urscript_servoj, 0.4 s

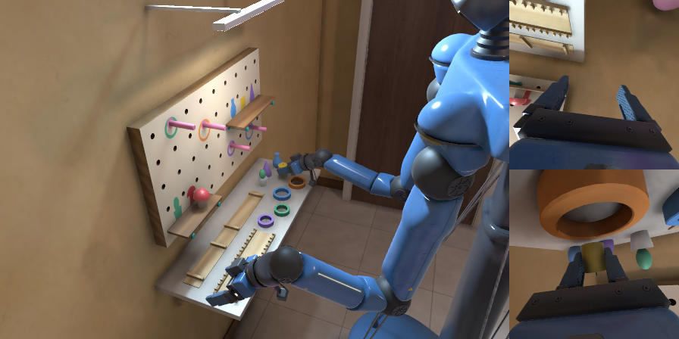R joints 13 4 95 -2 -42 3, 633 -352 42, 81 -22 -54, 26 97 0, 39. L joints 35 3 127 26 -86 -26, 516 398 178, 76 0 -64, 1 100 0, 90. Torso joints 643. Base. Camera 143 951 949, 36 -76 -54, -91 -41 -5
servoj([0.2307, 0.0713, 1.6635, -0.0432, -0.7363, 0.0481]) # right
rq_move(150) # right
servoj([0.6060, 0.0497, 2.2161, 0.4559, -1.5026, -0.4590]) # left
rq_move(11) # left
set_torso([0.643])
set_base([0.000, 0.000, 0.0000])

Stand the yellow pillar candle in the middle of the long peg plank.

servoj([0.2027, 0.0936, 1.9100, -0.0621, -1.0062, 0.0643]) # right
rq_move(165) # right
